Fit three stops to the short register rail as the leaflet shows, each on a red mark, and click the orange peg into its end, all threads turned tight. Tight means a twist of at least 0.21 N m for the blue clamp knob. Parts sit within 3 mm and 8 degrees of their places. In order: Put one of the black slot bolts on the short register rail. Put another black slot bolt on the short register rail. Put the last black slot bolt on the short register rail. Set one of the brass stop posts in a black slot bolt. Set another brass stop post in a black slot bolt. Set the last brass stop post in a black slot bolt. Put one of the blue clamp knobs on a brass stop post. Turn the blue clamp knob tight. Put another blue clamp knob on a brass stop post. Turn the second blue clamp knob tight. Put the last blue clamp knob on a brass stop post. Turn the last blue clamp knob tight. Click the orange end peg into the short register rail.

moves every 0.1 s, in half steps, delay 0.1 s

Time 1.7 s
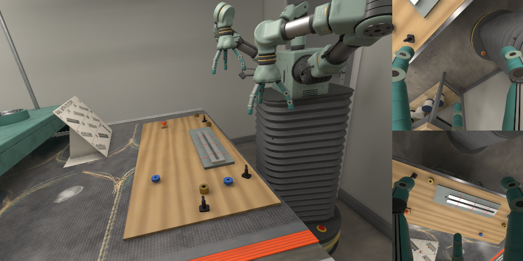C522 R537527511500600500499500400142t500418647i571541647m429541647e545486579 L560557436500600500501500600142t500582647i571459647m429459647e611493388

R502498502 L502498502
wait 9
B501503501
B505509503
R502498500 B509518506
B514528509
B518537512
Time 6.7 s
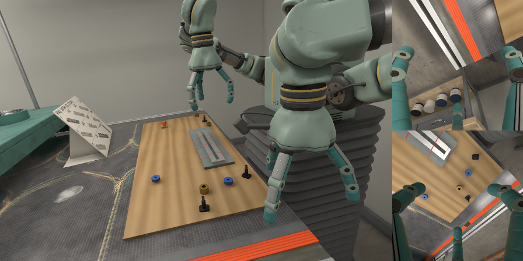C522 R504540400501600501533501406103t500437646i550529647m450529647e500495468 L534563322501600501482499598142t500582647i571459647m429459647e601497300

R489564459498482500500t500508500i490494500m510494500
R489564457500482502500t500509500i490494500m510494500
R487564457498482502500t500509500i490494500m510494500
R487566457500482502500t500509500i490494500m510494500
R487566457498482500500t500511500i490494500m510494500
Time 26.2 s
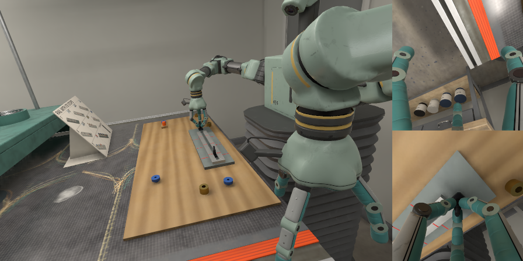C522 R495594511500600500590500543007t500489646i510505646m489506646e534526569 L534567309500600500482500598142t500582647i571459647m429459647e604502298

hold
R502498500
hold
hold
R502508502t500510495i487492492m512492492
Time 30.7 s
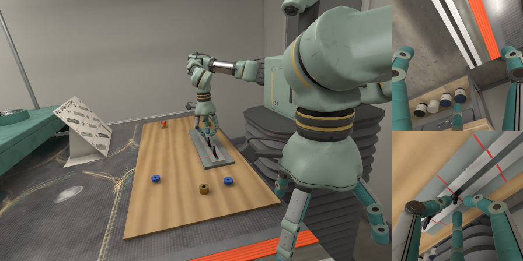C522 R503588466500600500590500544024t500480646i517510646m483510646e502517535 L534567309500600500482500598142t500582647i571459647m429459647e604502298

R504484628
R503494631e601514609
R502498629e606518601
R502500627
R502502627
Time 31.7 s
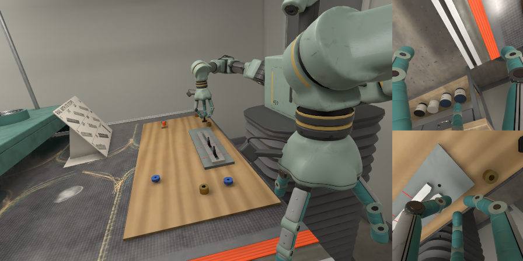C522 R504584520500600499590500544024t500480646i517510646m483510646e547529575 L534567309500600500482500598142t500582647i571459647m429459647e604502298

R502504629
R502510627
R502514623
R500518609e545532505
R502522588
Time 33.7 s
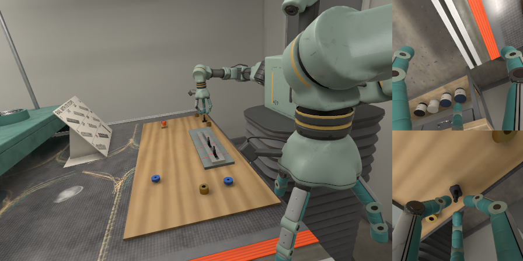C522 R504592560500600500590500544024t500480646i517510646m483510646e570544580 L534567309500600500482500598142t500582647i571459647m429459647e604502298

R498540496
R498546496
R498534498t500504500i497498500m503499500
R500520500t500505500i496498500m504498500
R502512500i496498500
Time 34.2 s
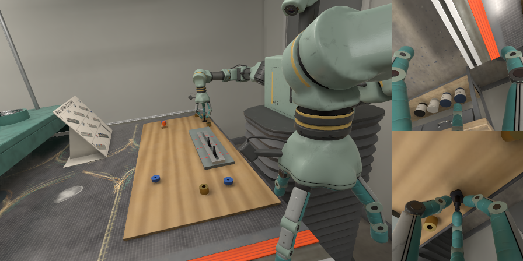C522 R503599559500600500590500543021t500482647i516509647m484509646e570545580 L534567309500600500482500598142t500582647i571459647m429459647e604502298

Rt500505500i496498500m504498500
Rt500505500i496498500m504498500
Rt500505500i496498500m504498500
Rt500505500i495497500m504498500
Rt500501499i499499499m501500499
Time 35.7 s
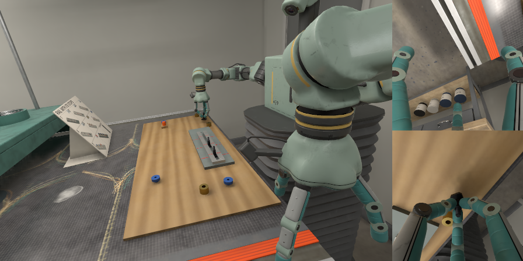C522 R502595551500600500599500514007t500490646i510506646m490506646e565542580 L534567309500600500482500598142t500582647i571459647m429459647e604502298

R484476373500564500500
R484482373498564500500
R484488375498564500500
R485500389498564500500e407448458
R490508409498564500500
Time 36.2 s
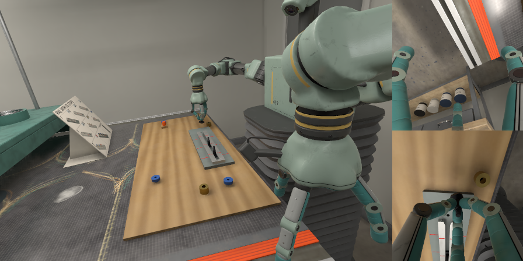C522 R497590524500600501595500467007t500490646i510506646m490506646e546529575 L534567309500600500482500598142t500582647i571459647m429459647e604502298

R493516440498556500500
R498520466498546500500
R498514486498528500500
hold
hold
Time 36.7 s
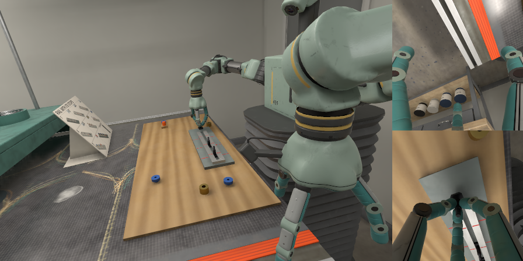C522 R495594510500600500575500434007t500490646i510506646m490506646e534525569 L534567309500600500482500598142t500582647i571459647m429459647e604502298

R502498502
hold
hold
hold
R502498502
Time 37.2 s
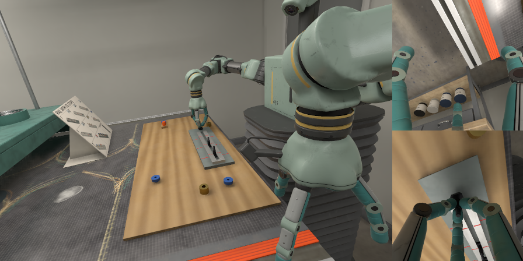C522 R495594510500600500574500433007t500490646i510506646m490506646e534525569 L534567309500600500482500598142t500582647i571459647m429459647e604502298

R502498502500502500500
hold
R502498502
hold
hold
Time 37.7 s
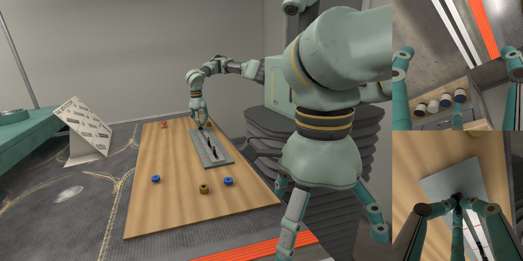C522 R495594510500600500574500433007t500490646i510506646m490506646e534525569 L534567309500600500482500598142t500582647i571459647m429459647e604502298

R500510502500502500500t500513493i483490489m517490489
R500522502t500516490i479488485m521488485
R500524502
R502518498500502502500t500516491
R505508489i479487485
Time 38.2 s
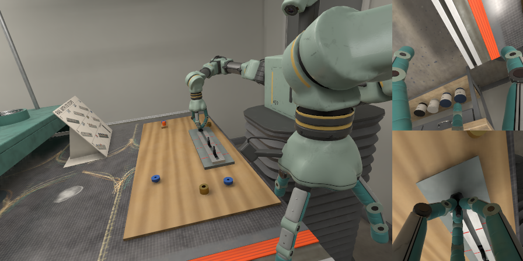C522 R495597511500600500573500432006t500490645i510506646m490506645e534527569 L534567309500600500482500598142t500582647i571459647m429459647e604502298

R505502477
R510500461
R510500449
R512498446
R510496447e456484467
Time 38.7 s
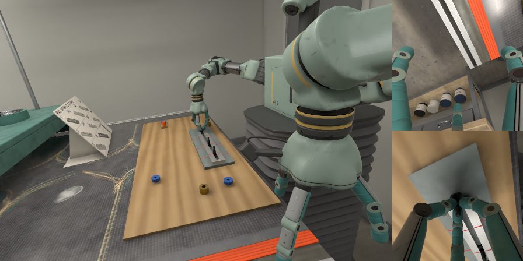C522 R496598505499600500573500431006t500490646i510505646m490506645e529526566 L534567309500600500482500598142t500582647i571459647m429459647e604502298

R512496444
R513496440
R514498444
R511498454
R507498469
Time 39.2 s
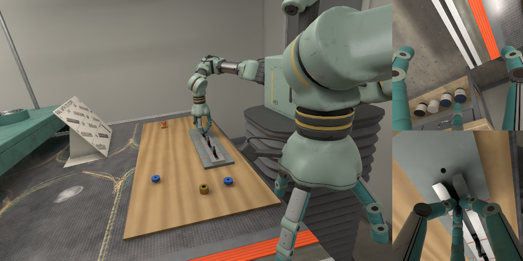C522 R498598493500600500573500431006t500490646i510505646m490506645e519523558 L534567309500600500482500598142t500582647i571459647m429459647e604502298

R504498483t500513493i483491489m515490490
R503496494t500504498i494497497m505497497
Rt500499500i501500500m499500500
Rt500498500i502501500m499501500
Rt500497500i503501500m498502500
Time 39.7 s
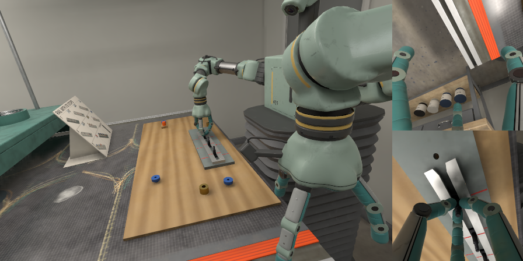C522 R499598488500600500573500431009t500488646i511506646m489506646e516523555 L534567309500600500482500598142t500582647i571459647m429459647e604502298

Rt500496500i503502500m497502500
Rt500493500i505503500m494503500
Rm496502500
hold
R502494502m499501500
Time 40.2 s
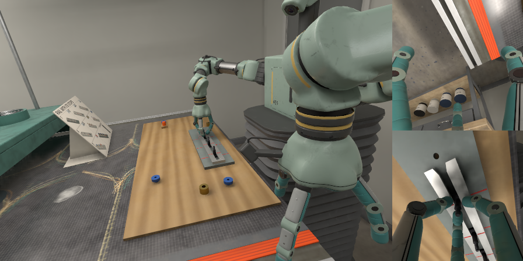C522 R499598488500600500573500431021t500481646i516509646m484509646e516523555 L534567309500600500482500598142t500582647i571459647m429459647e604502298

R502482502m499500501
R502466502t500494501i505503501m494503501
R500444504t500489500i509506500m490505500
R502430516m491505500
R498434553
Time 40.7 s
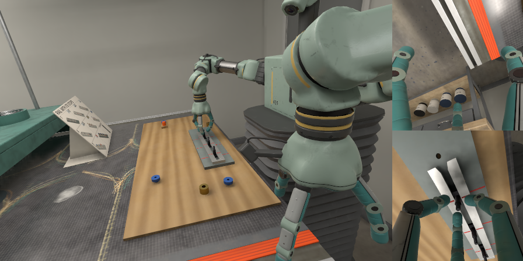C522 R499593488500600500573500431032t500475647i521512647m479512646e517521555 L534567309500600500482500598142t500582647i571459647m429459647e604502298

R494450593
R494472623e599516575
R493488636e603530571
R493502638e599538561
R491508638
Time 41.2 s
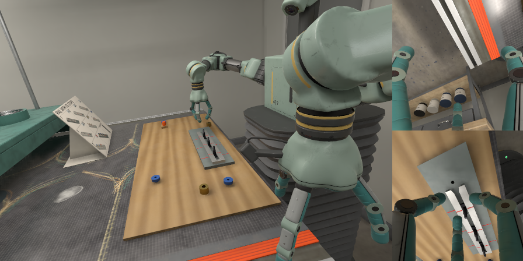C522 R498583507499600499573500431045t500469646i526515646m473515646e534521568 L534567309500600500482500598142t500582647i571459647m429459647e604502298

R491510638
R491510638
R493510638
R493512638
R491512638
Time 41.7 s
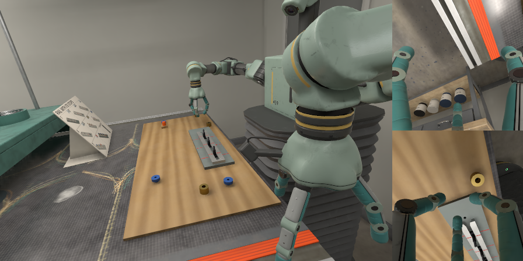C522 R496586537500600499573499431045t500469646i526515646m473515646e553533577 L534567309500600500482500598142t500582647i571459647m429459647e604502298

R491512638
R491512638
R491512638
R491516636
R493522632
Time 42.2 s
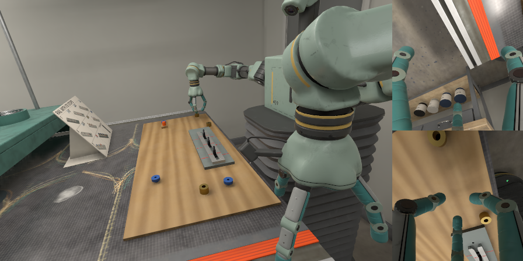C522 R493589566500600499573499431045t500469646i526515646m473515646e562540580 L534567309500600500482500598142t500582647i571459647m429459647e604502298

R495526613
R494528591
R497528561
R498524534
R500514514
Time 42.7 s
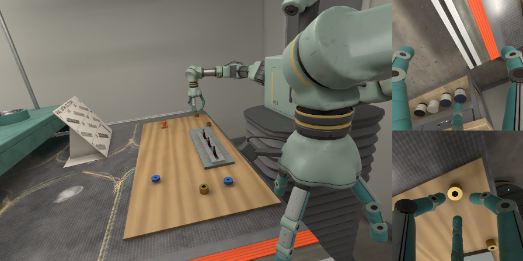C522 R492595589500600499573499431045t500469646i526515646m473515646e562539580 L534567309500600500482500598142t500582647i571459647m429459647e604502298

hold
R502500500
hold
hold
hold
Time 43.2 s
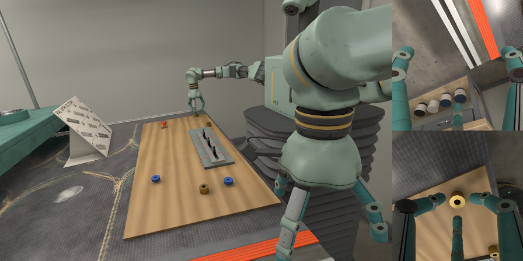C522 R492597591500600500573500431045t500469646i526515646m473515646e561539579 L534567309500600500482500598142t500582647i571459647m429459647e604502298

hold
R502496498
hold
hold
hold
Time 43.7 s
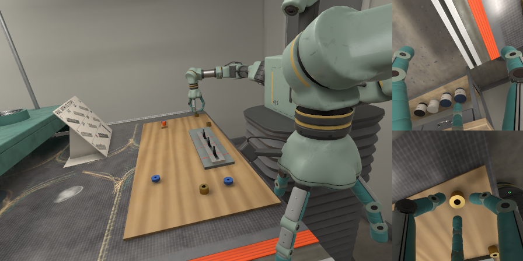C522 R492597591500600500573500431045t500469646i526515646m473515646e561539579 L534567309500600500482500598142t500582647i571459647m429459647e604502298

R502510496
R499524494
R499530494
R500526498t500503500i497498500m503498500
R502518500t500504500i496498500m504498500
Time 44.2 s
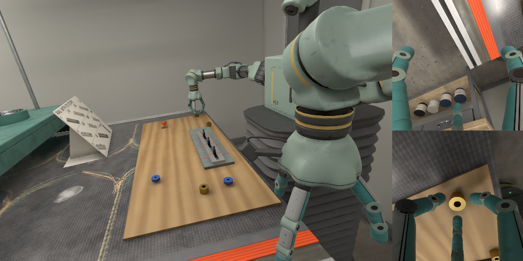C522 R491601591500600500573500431045t500469646i526515646m473515646e561539579 L534567309500600500482500598142t500582647i571459647m429459647e604502298

R504510500t500504500m504498500
Rt500504500i496498500m504498500
Rt500504500i496498500m504498500
R502498500t500504500i496498500m504498500
Rt500504500i496497500m504498500
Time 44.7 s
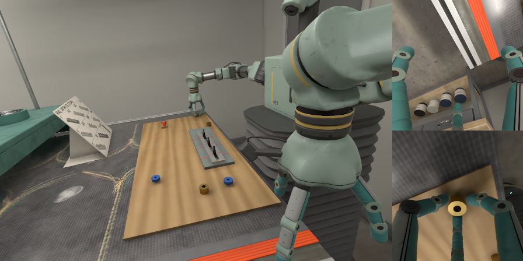C522 R491604590500600500573500431032t500476646i521512646m479512646e561539579 L534567309500600500482500598142t500582647i571459647m429459647e604502298

Rt500504500i496497500m504498500
Rt500502500i496497500m504498500
Rt500499500i501500500m502499500
R502496498t500506498i493496497m507496497
R501488494t500512495i485491492m514492492
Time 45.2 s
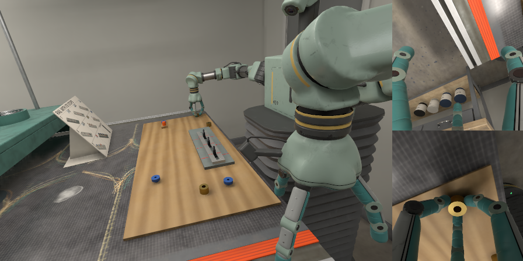C522 R491604591500600500573500431027t500478647i518510647m482510647e561539579 L534567309500600500482500598142t500582647i571459647m429459647e604502298

R502476486
R504466465
R507462441i486493493
R510462414t500511495i485493492m514492493
R512464394t500513494i483491491m516491491
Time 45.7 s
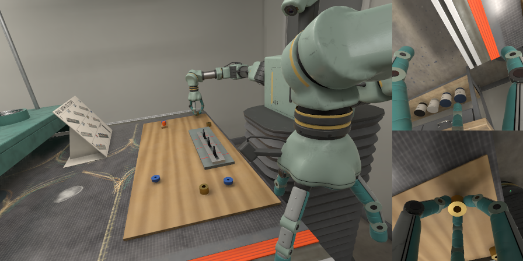C522 R492599586499600500573500431024t500479646i517509646m484510646e562539580 L534567309500600500482500598142t500582647i571459647m429459647e604502298

R511466380t500514493i481490489m517489490
R512470376t500515493m518489489
R512474376i481490489
R512476376
R512476376
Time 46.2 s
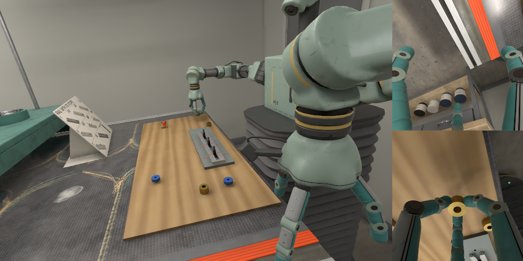C522 R493593561499600501573501431023t500480646i517509646m483510646e562538580 L534567309500600500482500598142t500582647i571459647m429459647e604502298

R512476376
R512476376
R512476376e435462477
R512476376e426456472
R512476376e420450465
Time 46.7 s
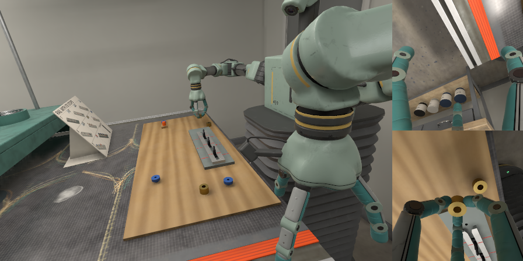C522 R496589534500600501573501431023t500480646i517509646m483510646e551533577 L534567309500600500482500598142t500582647i571459647m429459647e604502298

R512478378
R512480378
R512482376
R512488378
R510496392
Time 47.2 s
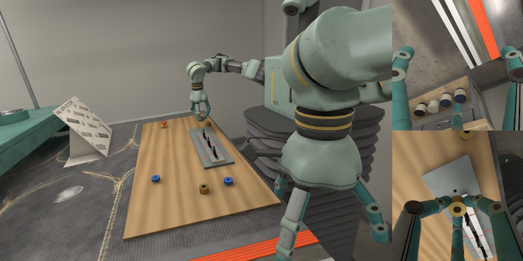C522 R498584504499600501573501431023t500480646i517509646m483510646e528521564 L534567309500600500482500598142t500582647i571459647m429459647e604502298

R510504412
R507512441e451490457
R506516465
R502512486
hold
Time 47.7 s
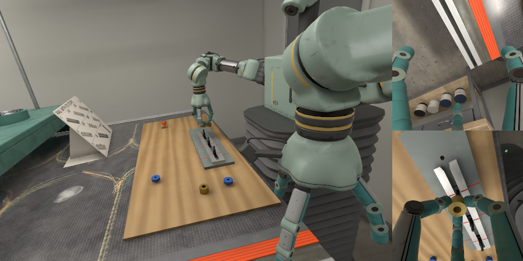C522 R499586488500600500573501431023t500480646i517509646m483510646e518519555 L534567309500600500482500598142t500582647i571459647m429459647e604502298

hold
Ri480491489m518488489
R502496500
R502498500
R502504502
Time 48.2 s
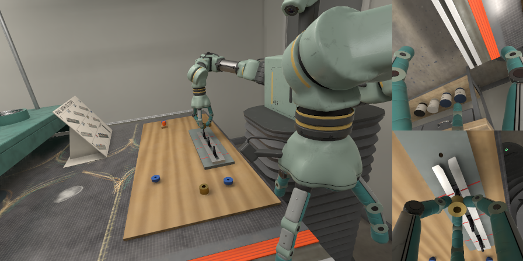C522 R499587488500600500573500431023t500480646i516509646m483509646e517519555 L534567309500600500482500598142t500582647i571459647m429459647e604502298

R500512504
R500520504
R500526504
R502532502
R502534502
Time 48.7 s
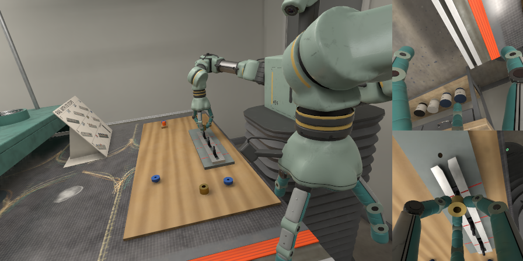C522 R499591488500600500573500431023t500480646i516510646m483509646e517522555 L534567309500600500482500598142t500582647i571459647m429459647e604502298

R502532502
R502528502
R502520500
R502512500t500511495i485493492m515491492
Rt500504499i495497498m505497498
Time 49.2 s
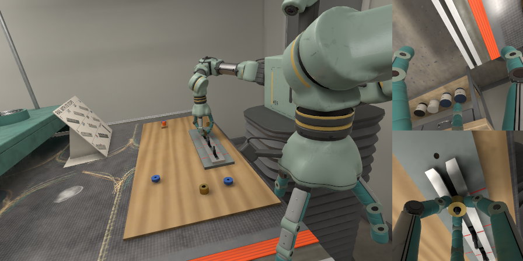C522 R499597488500600500573500431023t500480646i516510646m483509646e516525555 L534567309500600500482500598142t500582647i571459647m429459647e604502298

R502498502t500499500i501500500m499500500
Rt500498500i502501500m498501500
Rt500497500i502502500m497501500
Rt500496500i503502500m497502500
Rt500492500i507504500m493504500
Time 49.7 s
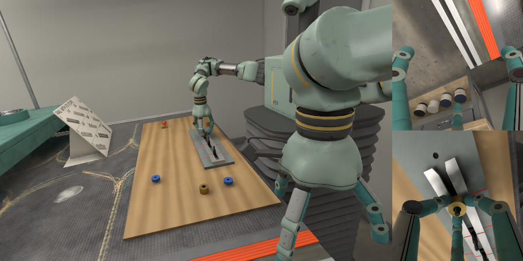C522 R499598488500600500573500431028t500477646i519511646m481511646e516525555 L534567309500600500482500598142t500582647i571459647m429459647e604502298

Rt500494500i507504500m494504500
hold
Rm498502500
hold
R500498504
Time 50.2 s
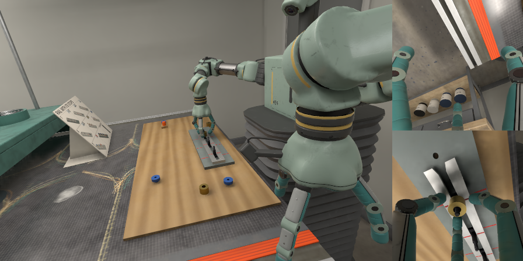C522 R499598488500600500573500431044t500470646i526515646m474515646e516525555 L534567309500600500482500598142t500582647i571459647m429459647e604502298

hold
hold
hold
hold
R502486500
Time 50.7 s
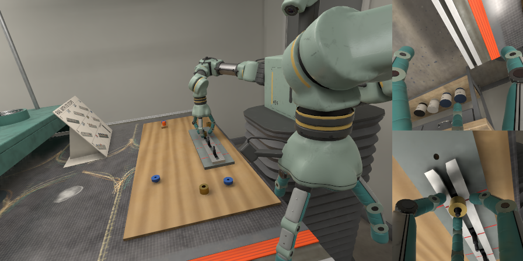C522 R499598488500600500573500431044t500470646i526515646m474515646e516525555 L534567309500600500482500598142t500582647i571459647m429459647e604502298

R502472502500498500500
R502450504500492500500
R505436511500484500500
R511442545500474500500
R517458581500466500500
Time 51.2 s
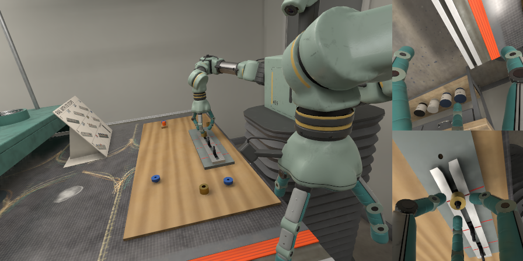C522 R499591489500600500575500434044t500470646i526515646m474515646e518522556 L534567309500600500482500598142t500582647i571459647m429459647e604502298

R522482610500462498500
R526498622500462498500
R526510624500462500500
R526516624502460500500
R526522620502460500500
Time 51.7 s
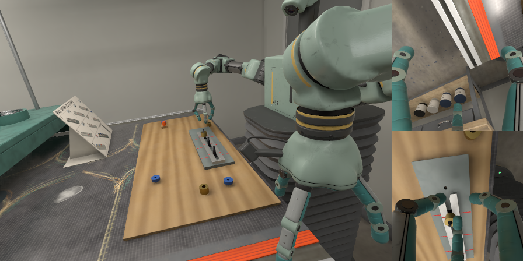C522 R504587513500600499591500459044t500470646i526515646m474515646e544529574 L534567309500600500482500598142t500582647i571459647m429459647e604502298

R523526616502460500500
R521532600502460500500
R517534581502462500500
R512532553502466500500
R507526529502472500500
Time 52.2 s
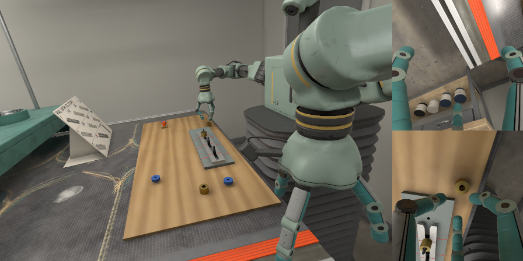C522 R508593534500600499599500485044t500470646i526515646m474515646e561539579 L534567309500600500482500598142t500582647i571459647m429459647e604502298

R503516512500482500500
hold
R502500502500498502500
hold
hold
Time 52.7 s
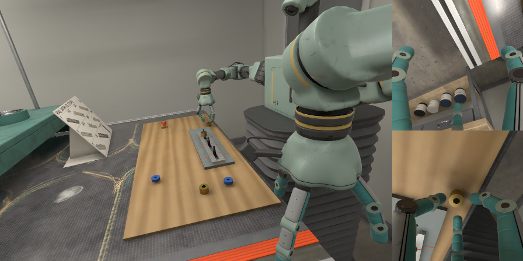C522 R509597538500600500600500498044t500470646i526515646m474515646e565540580 L534567309500600500482500598142t500582647i571459647m429459647e604502298

R500512498
R500526496e494506497
R500534496
R500528498t500503500i497498500m503498500
R502520500t500504500i496498500m504498500
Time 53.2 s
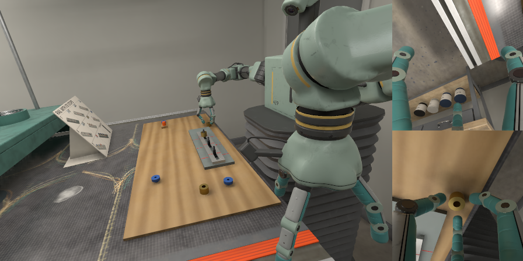C522 R508601537500600500600500498044t500470646i526515646m474515646e564541580 L534567309500600500482500598142t500582647i571459647m429459647e604502298

R502512500t500504500i496498500m504498500
Rt500504500i496498500m504498500
Rt500504500i496498500m504498500
Rt500504500i496498500m504498500
Rt500504500i496498500m504497500
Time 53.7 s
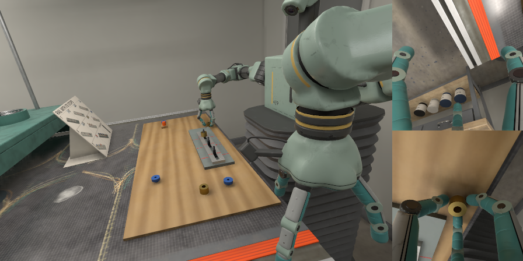C522 R508604537500600500600500498031t500477646i520512646m480512647e564541580 L534567309500600500482500598142t500582647i571459647m429459647e604502298

Rt500504500i496497500m504497500
Rt500502500i496497500m504497500
Rt500503499i497498498m504498498
R502496502t500509496i489494494m511494494
R502486502t500515493i482490489m518490489
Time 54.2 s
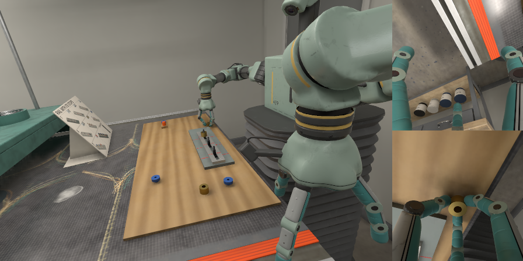C522 R508604537500600500600500498026t500479647i518510647m482510647e564541580 L534567309500600500482500598142t500582647i571459647m429459647e604502298

R502470496t500516492i481489488m519489488
R499458474i481489489m519490489
R498452448
R496452414
R496454390
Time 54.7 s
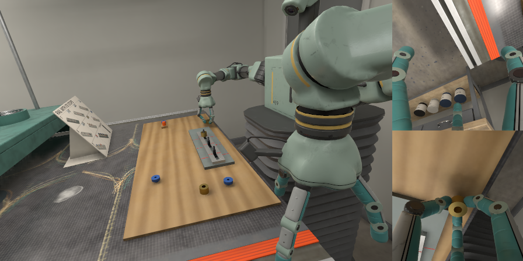C522 R508598534500600500600500497023t500481646i517510646m483509646e561539579 L534567309500600500482500598142t500582647i571459647m429459647e604502298

R494458372
R495464368e370420440
R495468366e369426430
R495468366e372430418
R495470366e374442403
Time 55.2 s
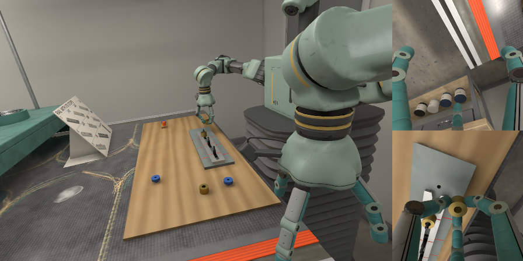C522 R506590507500600501600500498023t500481646i517510646m483509646e537524570 L534567309500600500482500598142t500582647i571459647m429459647e604502298

R495472366e379452389
R495478364e386460382
R493482368
R495490382
R495498404
